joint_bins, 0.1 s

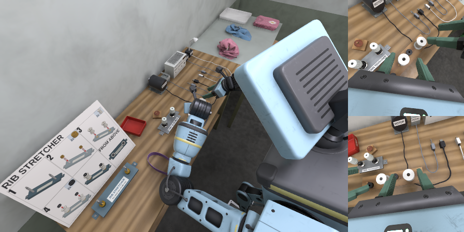R joints 90 56 -64 125 -134 78 57, 545 -229 134, 65 10 -75, 15 -99 0, 57. L joints 86 8 -59 99 -135 79 22, 542 -98 137, 42 -51 -75, -77 -64 1, 57. Torso joints 409. Base. Camera 263 410 827, 37 -47 -80, -78 -63 0

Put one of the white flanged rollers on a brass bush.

128 128 128 128 128 128 128 131 124 129 126 127 125 124 127 132 128 128 128 128
